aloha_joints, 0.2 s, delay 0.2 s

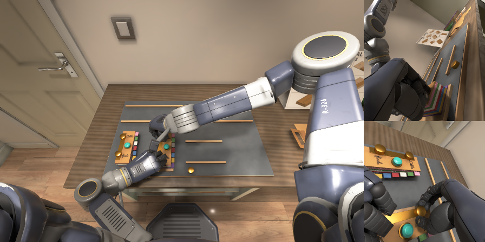R joints 9 100 -117 104 54 -39 68, 400 85 956, 0 0 -100, 64 77 0, 18, tips 15 31 125, 24 64 125, 6 63 125, -10 42 60, -21 41 54. L joints 72 -45 -22 127 58 -106 -119, 302 68 946, 53 -40 -74, -25 77 -59, 0, tips 21 -44 81, 17 -51 125, 6 -44 74, -10 -40 66, -22 -39 59. Torso joints 627. Base. Head 0 54. Camera 105 0 1479, 59 0 -81, 0 -100 0
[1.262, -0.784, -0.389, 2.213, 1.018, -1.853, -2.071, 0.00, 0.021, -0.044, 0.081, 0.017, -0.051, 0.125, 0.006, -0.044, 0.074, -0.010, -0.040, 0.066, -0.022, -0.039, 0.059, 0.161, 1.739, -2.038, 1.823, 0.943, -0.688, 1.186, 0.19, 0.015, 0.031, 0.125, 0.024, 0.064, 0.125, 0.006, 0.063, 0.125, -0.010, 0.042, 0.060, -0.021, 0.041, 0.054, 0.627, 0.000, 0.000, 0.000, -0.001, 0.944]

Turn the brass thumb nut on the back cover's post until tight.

[1.262, -0.782, -0.389, 2.203, 1.010, -1.848, -2.075, 0.00, 0.022, -0.044, 0.081, 0.017, -0.051, 0.124, 0.006, -0.043, 0.074, -0.010, -0.040, 0.067, -0.022, -0.038, 0.060, 0.020, 1.648, -1.958, 1.819, 0.850, -1.173, 1.703, 0.01, 0.017, 0.044, 0.120, 0.023, 0.057, 0.124, 0.005, 0.057, 0.122, -0.010, 0.042, 0.058, -0.021, 0.041, 0.053, 0.628, 0.000, 0.000, 0.000, -0.001, 0.944]
